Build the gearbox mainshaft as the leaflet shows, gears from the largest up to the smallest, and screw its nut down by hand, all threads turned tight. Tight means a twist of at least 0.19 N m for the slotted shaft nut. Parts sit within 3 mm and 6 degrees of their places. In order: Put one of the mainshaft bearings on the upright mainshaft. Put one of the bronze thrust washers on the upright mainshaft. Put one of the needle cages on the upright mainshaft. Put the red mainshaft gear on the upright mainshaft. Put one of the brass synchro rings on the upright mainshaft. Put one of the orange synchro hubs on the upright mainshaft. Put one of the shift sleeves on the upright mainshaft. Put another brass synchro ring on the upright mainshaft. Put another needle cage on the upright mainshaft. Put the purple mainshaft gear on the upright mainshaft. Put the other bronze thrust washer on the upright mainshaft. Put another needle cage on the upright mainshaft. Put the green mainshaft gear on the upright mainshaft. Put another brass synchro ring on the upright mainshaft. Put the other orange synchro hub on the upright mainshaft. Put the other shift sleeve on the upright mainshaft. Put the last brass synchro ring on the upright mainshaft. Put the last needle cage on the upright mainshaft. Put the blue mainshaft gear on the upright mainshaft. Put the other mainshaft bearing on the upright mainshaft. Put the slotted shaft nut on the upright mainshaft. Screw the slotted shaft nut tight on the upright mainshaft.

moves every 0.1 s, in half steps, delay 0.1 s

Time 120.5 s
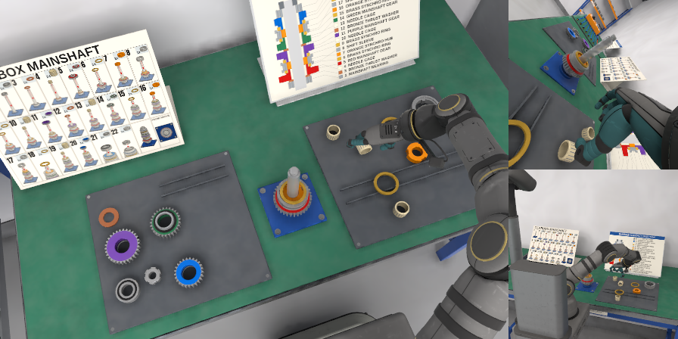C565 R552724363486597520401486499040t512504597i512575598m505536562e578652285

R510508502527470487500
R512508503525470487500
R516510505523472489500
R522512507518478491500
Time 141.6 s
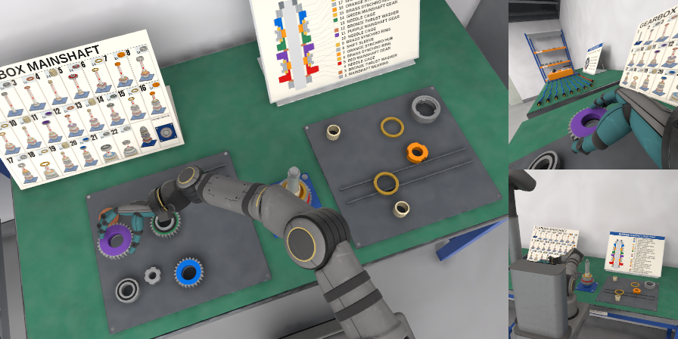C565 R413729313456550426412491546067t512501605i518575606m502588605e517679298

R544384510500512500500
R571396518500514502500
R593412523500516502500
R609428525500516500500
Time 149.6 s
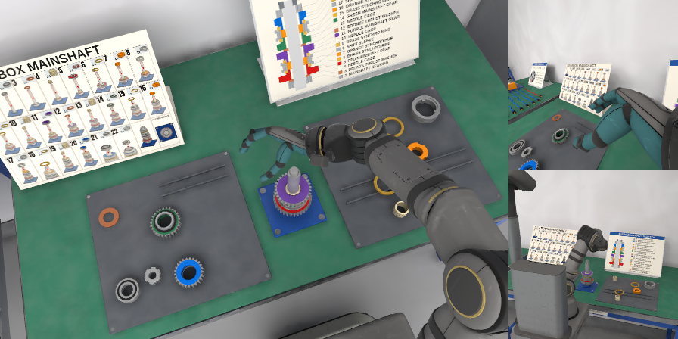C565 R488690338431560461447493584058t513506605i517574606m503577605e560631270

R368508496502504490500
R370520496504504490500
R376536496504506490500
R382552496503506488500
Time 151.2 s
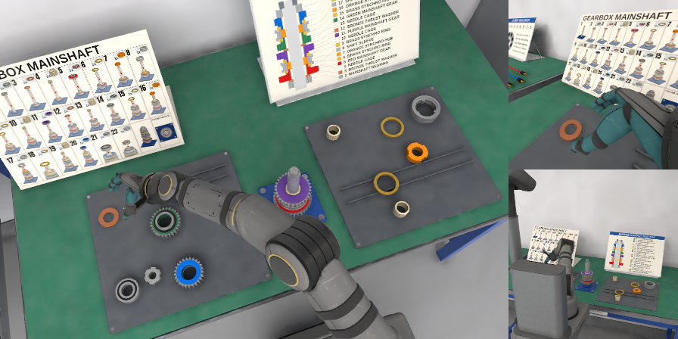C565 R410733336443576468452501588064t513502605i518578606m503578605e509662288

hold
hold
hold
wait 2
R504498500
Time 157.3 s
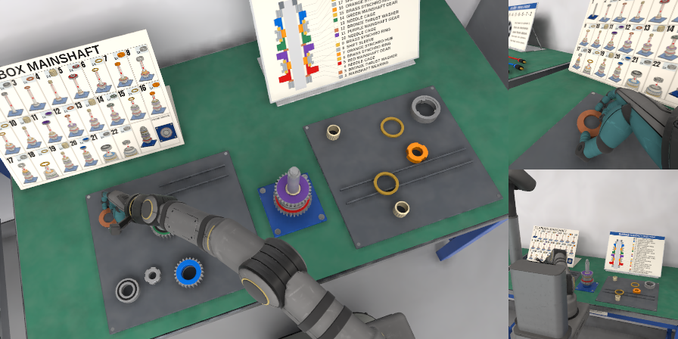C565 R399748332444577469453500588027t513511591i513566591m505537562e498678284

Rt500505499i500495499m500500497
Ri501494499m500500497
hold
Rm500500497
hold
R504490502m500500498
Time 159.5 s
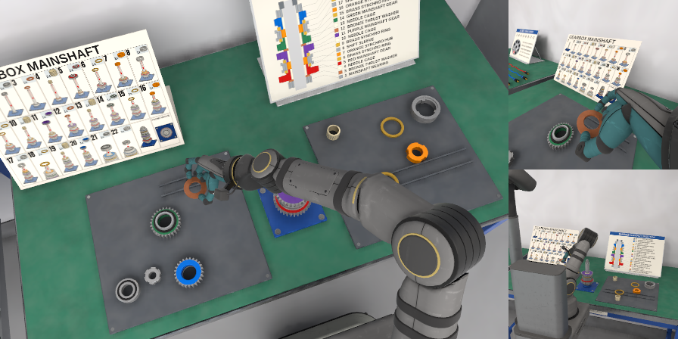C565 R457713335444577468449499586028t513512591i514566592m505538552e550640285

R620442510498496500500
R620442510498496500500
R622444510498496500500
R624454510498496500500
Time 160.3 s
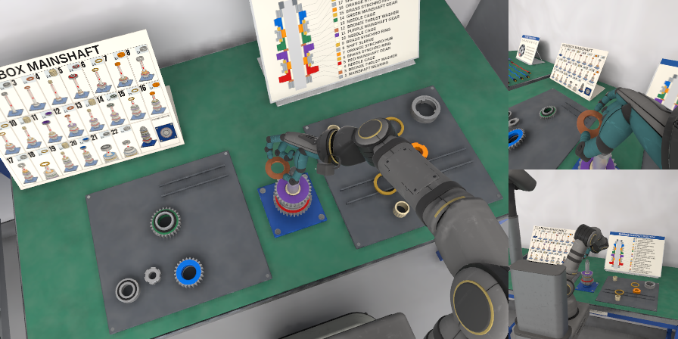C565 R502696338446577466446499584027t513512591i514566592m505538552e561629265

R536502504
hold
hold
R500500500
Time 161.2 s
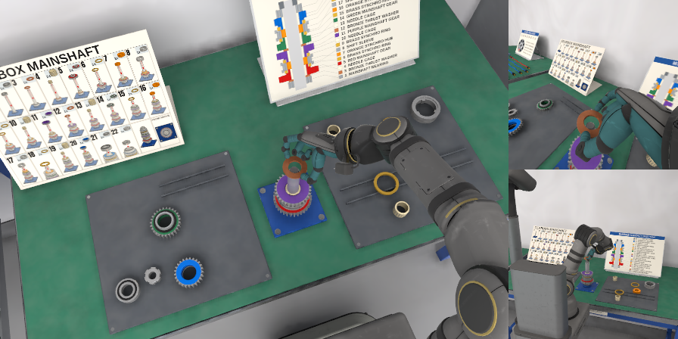C565 R508698338450580467445500584028t513512591i514566592m505538552e562629264

R500524500
R500524502
R500520500
R498512498
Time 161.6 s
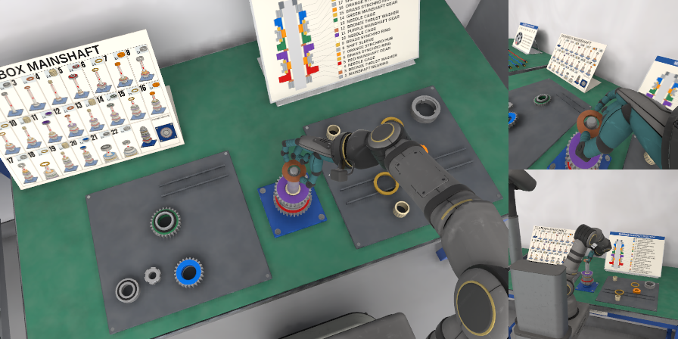C565 R508702338452582469445500584028t513512591i514566592m505538552e562629264

hold
R500502502
R502502504
R504502504
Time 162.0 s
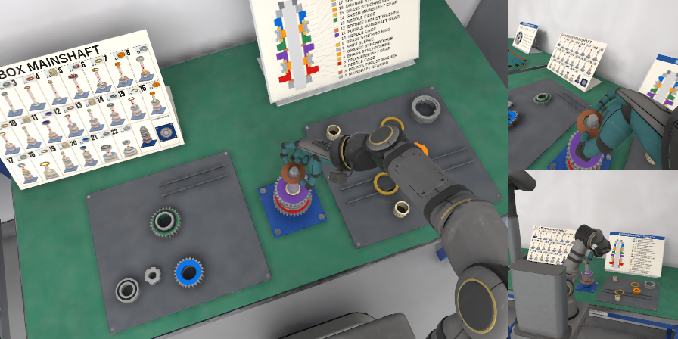C565 R508703338452582469445500584028t513512591i514566592m505538552e562629265

R504502502
R500502500
R498502500
R496502498
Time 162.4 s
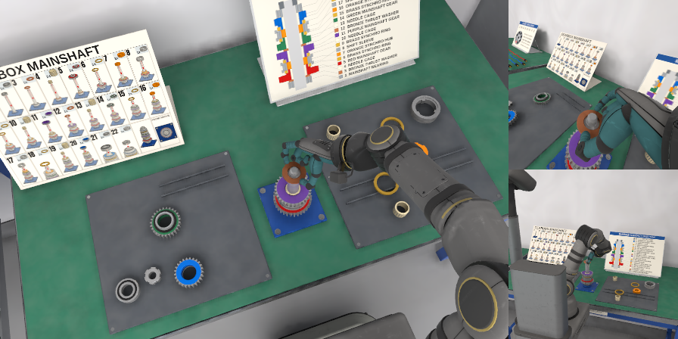C565 R508703338452582469445500584028t513512591i514566592m505538552e562629265

R498502498
R500502500t501505498
R502502502
R502502502
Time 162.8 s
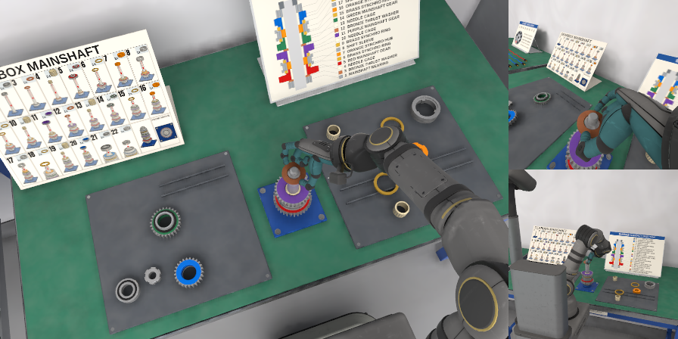C565 R508704338452582469445500584027t513512591i513566592m505538552e562629265

R502502502
R498502502
R498510500
R498524500
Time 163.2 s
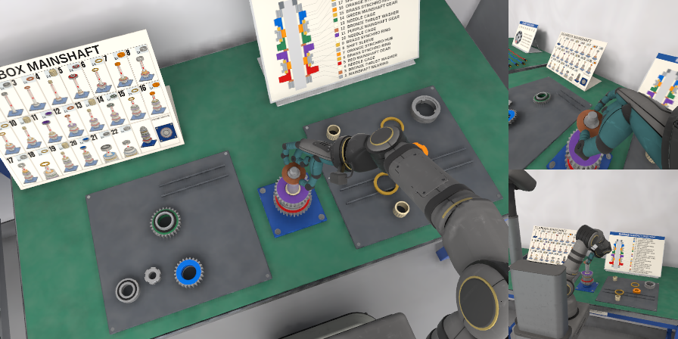C565 R509704338452582469445500584027t515512591i513566592m505538552e563630266

R498542500
R498558502
R498564502
R498562500
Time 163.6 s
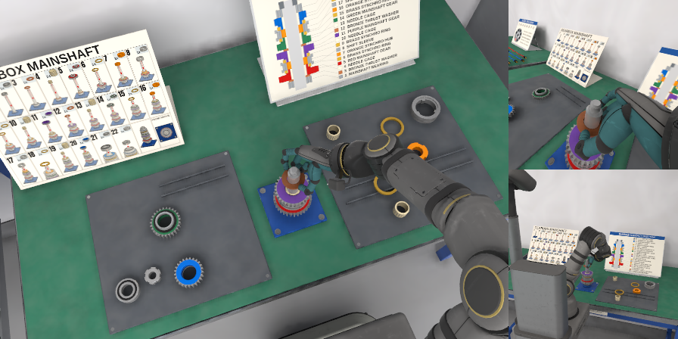C565 R508712338452582469445500584027t515512591i513566592m505538552e565632269

R498554500
R498542500
R498526502
R498514500
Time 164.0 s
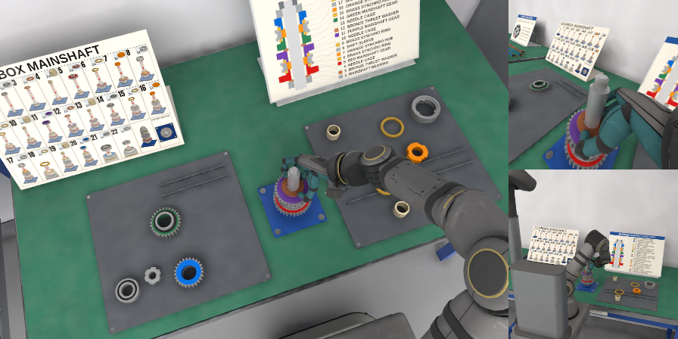C565 R508721338452582469445500584027t514513591i513566592m505538552e569636274

hold
hold
hold
Rt499503499i501495499
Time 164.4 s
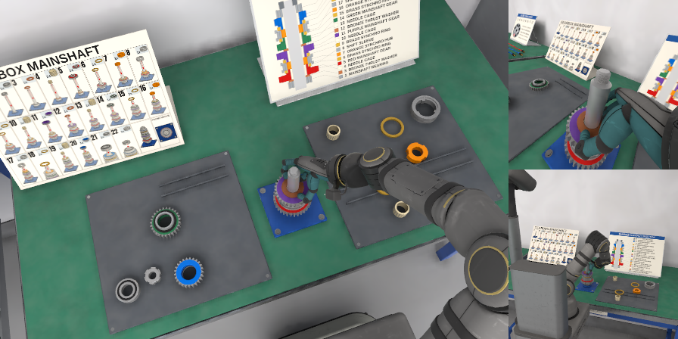C565 R508722338452582469445500584027t514513591i513566592m505538552e570637275

Rt499501500i500498500
Rt500499500i500501500
Rt499499500i500502500
Rt499498500i500503500
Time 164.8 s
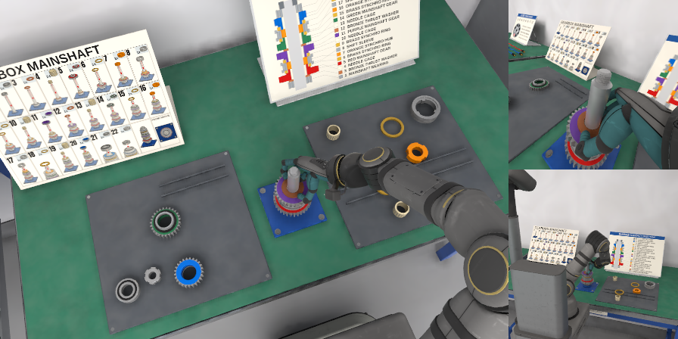C565 R508723338452582469445500584027t514512591i513566592m505538552e570637275

R500498502t500496501i500504501m500499502
Rt500497501m500499505
hold
Rm500500504
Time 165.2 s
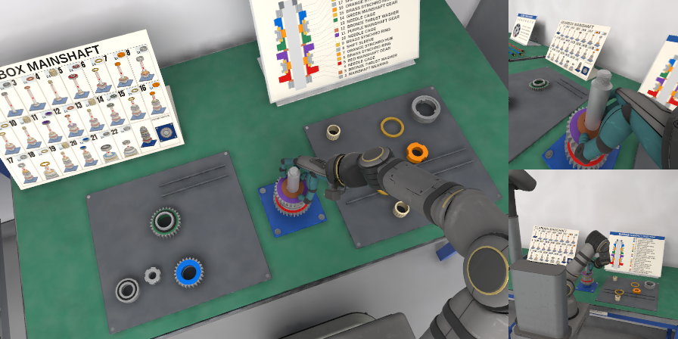C565 R508722338452582469445500584032t513509592i513571593m505537555e570637275

Rm500500503
Rm500500504
Rm500500504
Rm500500505
Rm500500505
R500498500
R508482506
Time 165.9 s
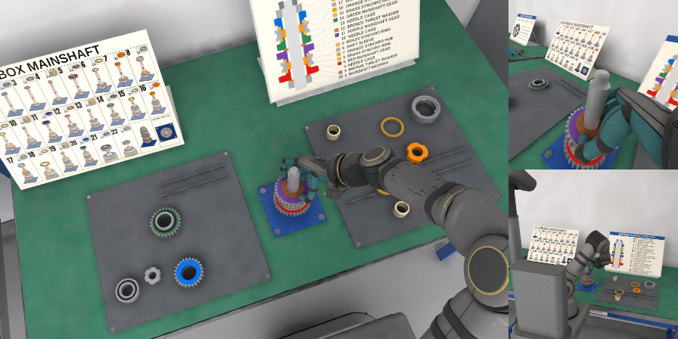C565 R509722338452582469445500584032t513508592i513571593m505536561e570637275

R521466517t500502498i500497498
R546462536500506500500t500505498i500495498m500501500
R565472553498512502500i500495499m500500499
R575492572498518504500t500502500i500498500
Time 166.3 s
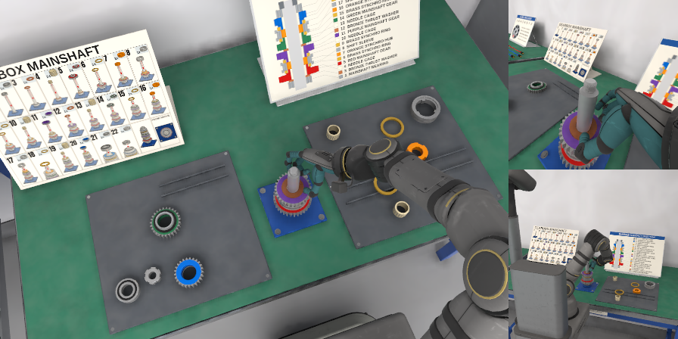C565 R512718341452582469446500584029t513510591i513568591m505537564e569636273

R576512584498524506500t500504500i500496500m500500497
R574528592498528506500t500500501i500499500m500500499
R569536594498530506500t500503499i500497499m500500499
R567540593498532506500t500499500i500501500m500500501
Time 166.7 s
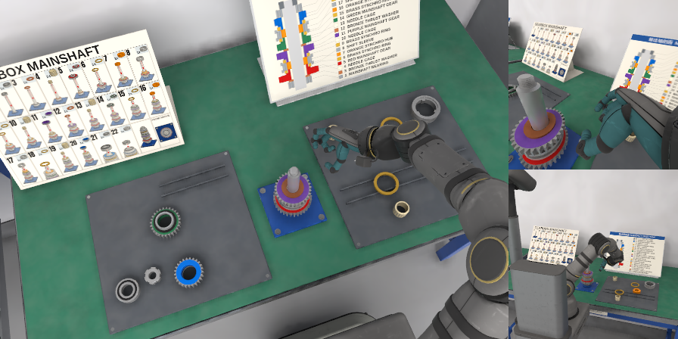C565 R524717353446580474456500590024t513514590i513565591m505537562e573642278

R565540593500532506500
R565540593500530504500
R564540591500528504500
R556534581500520504500
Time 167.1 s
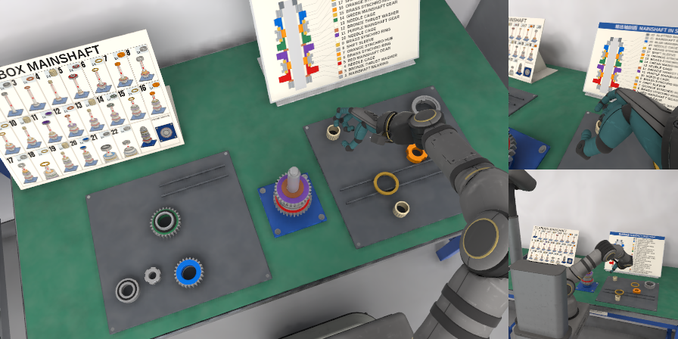C565 R538725373439577484475500597025t513514591i513565591m505537562e576653287

R545528564500514502500
R526516539
R511508519
hold
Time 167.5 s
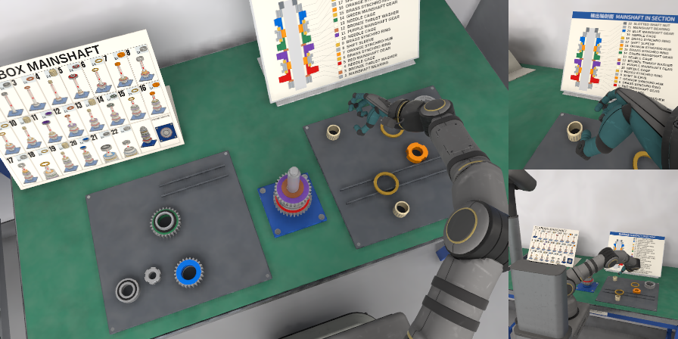C565 R546731385436576490485501599025t513514591i513565591m505537562e575664293

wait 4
R498498500
hold
hold
hold
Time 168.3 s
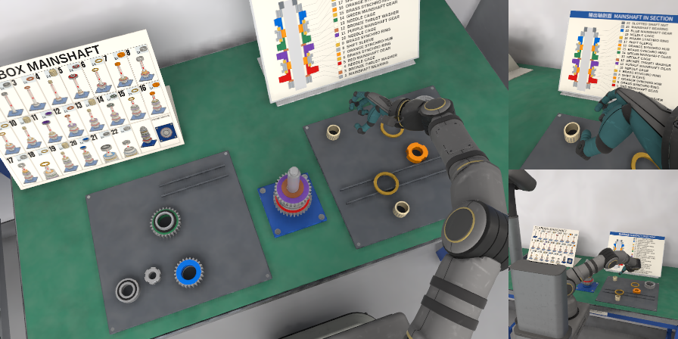C565 R546731386436576490485500599025t513514591i513565591m505537562e575664294

R488514499
R476530497
R464544496
R460548494
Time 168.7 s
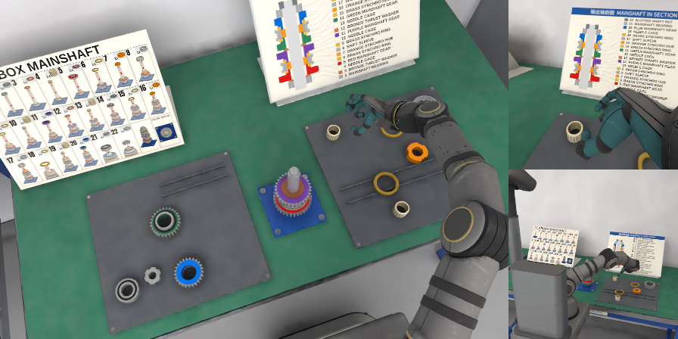C565 R544734385436576490485500599025t513513591i513565591m505537562e575665294

R464546496
R470540497
R476530497
R482520497
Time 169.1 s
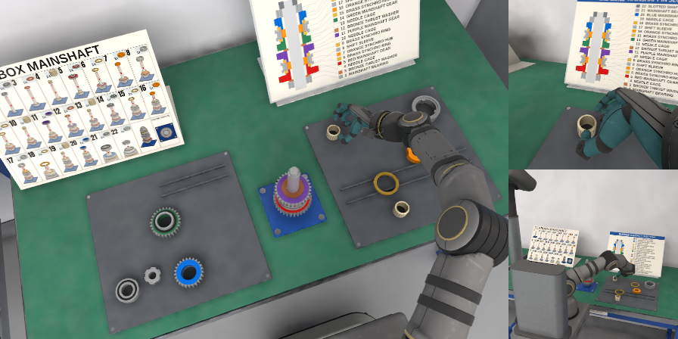C565 R538742385436576490485500599025t513513591i513565591m505537562e574668296

R490510498
hold
hold
R500500500t500502500i500497500
Rt501505500i501495500
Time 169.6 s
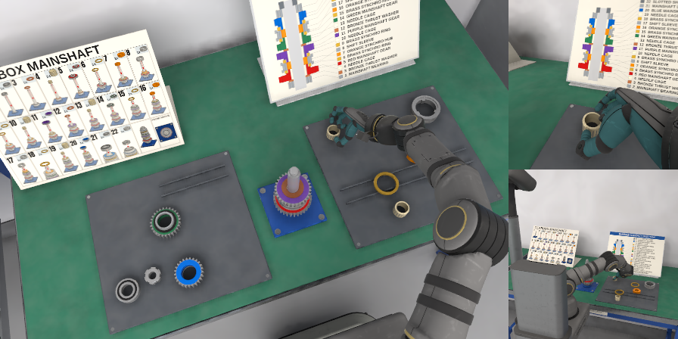C565 R536744384436576490485500599025t513513591i513565591m505537562e574670296

hold
Ri501495500
Ri500495500
Ri499500500
Rt499499499i500499499
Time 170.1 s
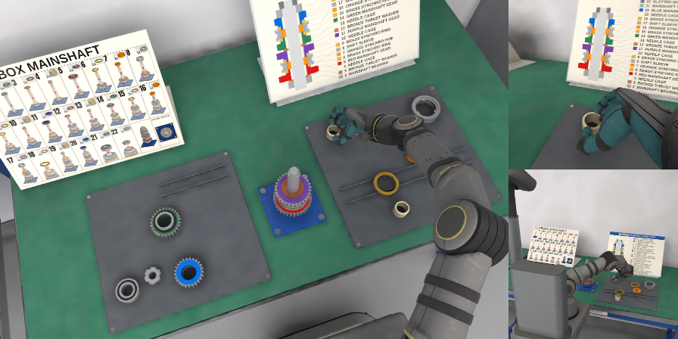C565 R536744384436576490485500599018t514518591i514559592m505537562e574670296

Rt500502499i501497499m500500497
Ri501496499
Rt500504499i501495499
Rt500504499i500495499m500500497
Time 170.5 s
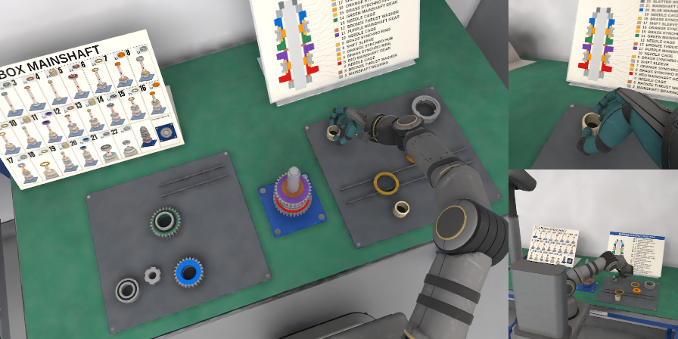C565 R536744384436576490485500599017t514518590i514559591m505537560e574670296

hold
Rt500504499m500500497
Rm500500497
hold
hold
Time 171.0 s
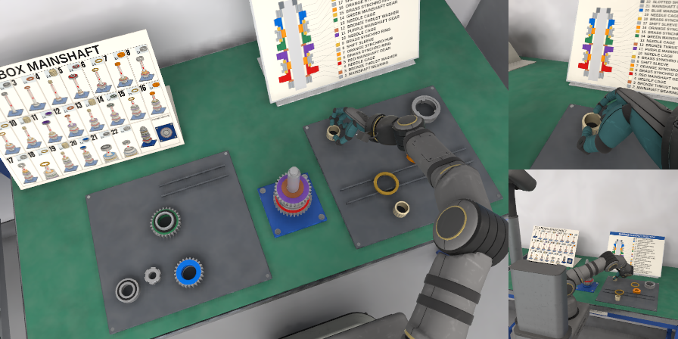C565 R536744384436576490485500599017t514518591i514559591m505537556e574670296

R498486498i501494498m500500498
R496470496
R493452488
R487440477500498500500
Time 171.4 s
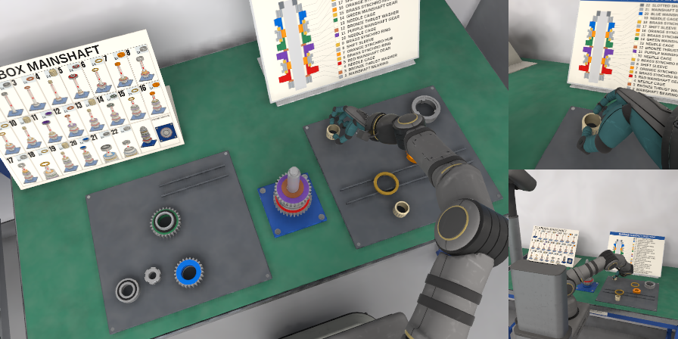C565 R535741384436576490485500599017t514519591i514559592m505537554e574668296

R480430463500492500500t500502499i501496499m500501500
R472420453500486500500m500500501
R465414442500482500500
R461410436500478500500t499503499i500495498
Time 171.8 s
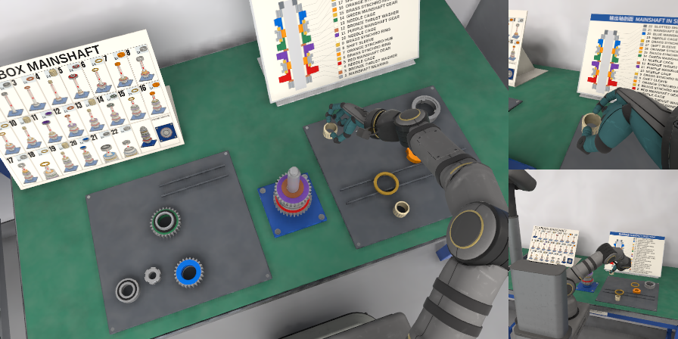C565 R531728377437576488480500598017t514519591i514559592m505537554e574657291

R459410434500476500500
R459410434498474502500t500504499i501494498m500501499
R459410434498472502500
R459410434498472500500
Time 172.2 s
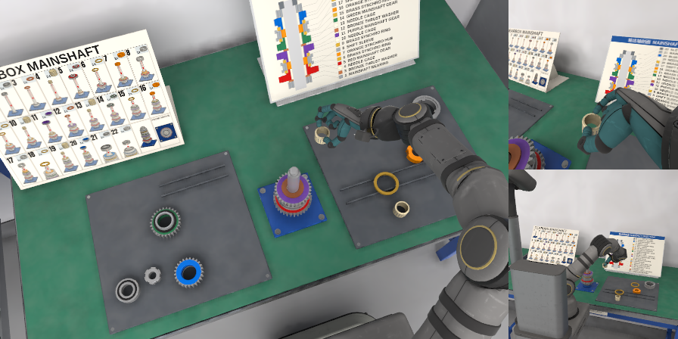C565 R524712365439576479467500594017t514519591i514559592m505537554e571644282

R457410432500474500500m500500499
R456416428500476500500
R452432424498478502500
R452452422498480502500
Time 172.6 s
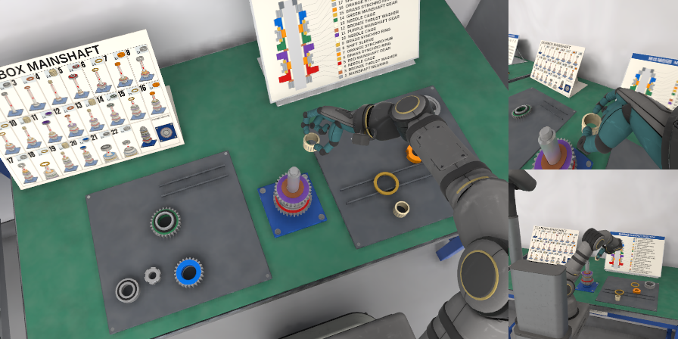C565 R516696352443577470453499588017t514519591i515558592m505538553e566635273

R456476428498486502500
R465494442500492500500
R480502465
Rt500502499i500496499
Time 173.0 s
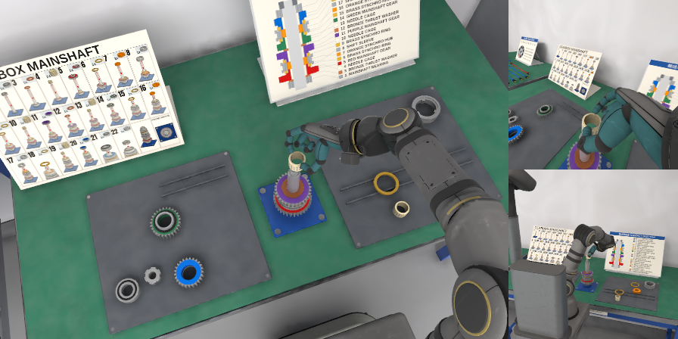C565 R509692339446576465446500584017t514519591i515558592m505538553e561628264

R498500498498498500500t500501499i500497499m500500502
Rm500499503
hold
R502500500502500502500m500500502
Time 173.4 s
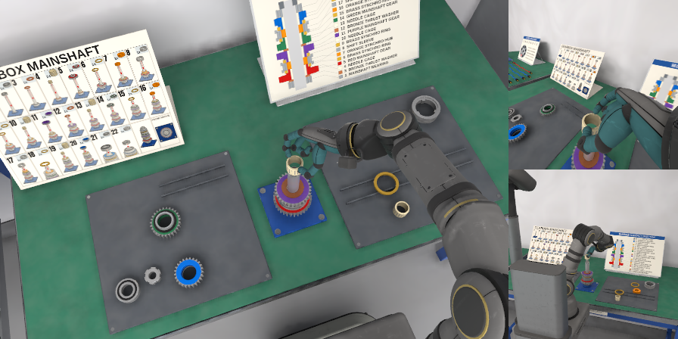C565 R508693338446576464445500584017t514519591i514559592m505537555e560628263

R502502500508500506500
R502508500511500511500
R502518500510500508500
R500528500
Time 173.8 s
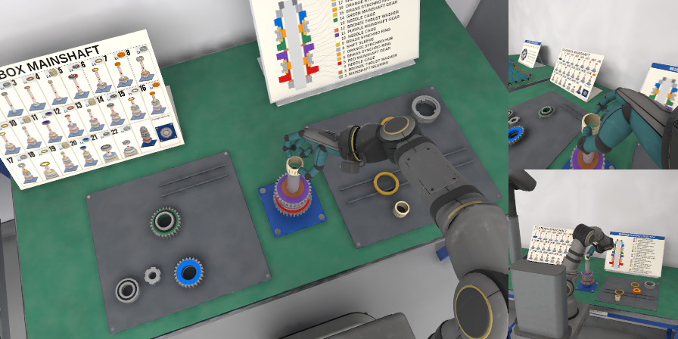C565 R508694338443576468445494583017t514519591i514559592m505537556e561628263

R500536500
R500540502e523516519
R500550502
R502562502
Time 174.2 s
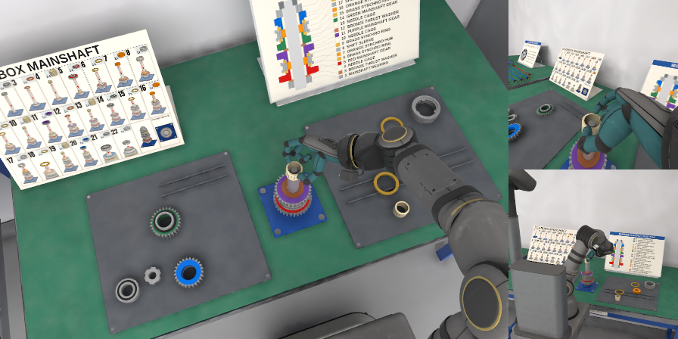C565 R508700338442575469445493583017t514519591i514559592m505537556e564630265

R500570500
R500572500
R500562500
R500546500
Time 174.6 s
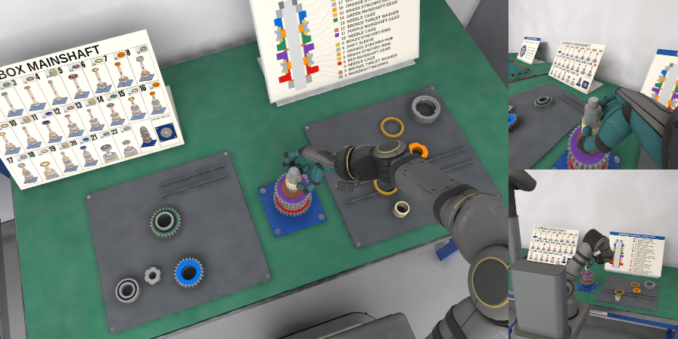C565 R508713338442575469445493583017t514519591i514559592m505537556e569635271

R500524500
hold
hold
hold
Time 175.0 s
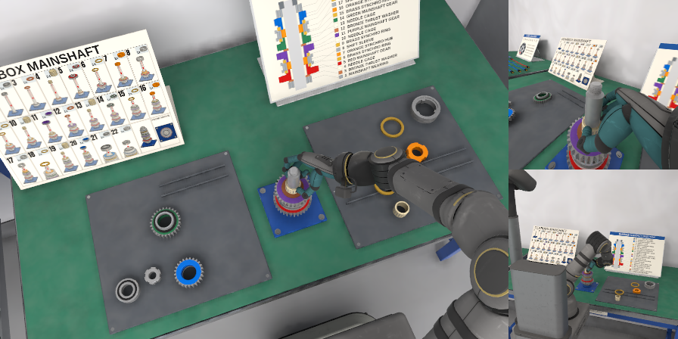C565 R508717338442575469445493583017t514519591i514559592m505537556e572638274

Rm500500501
Rt499500500i500499500m500500501
Rt500499500i500501500m500500499
Rt500498500i500502500m500500499
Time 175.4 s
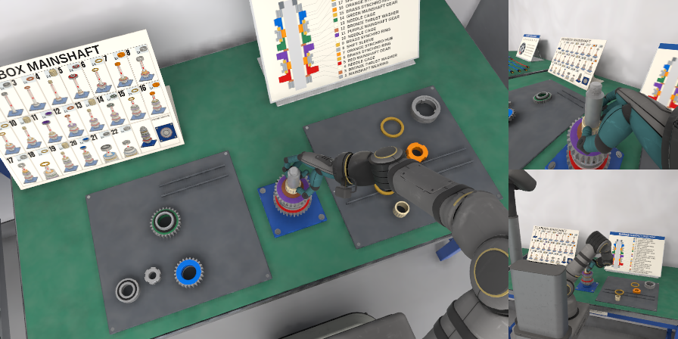C565 R508717338442575469445493583017t514518591i514559592m505537557e571638274

Rt500497500i500503500
Rt499496500i499505500m500500501
Rm500499504
Rt500499500m500500505
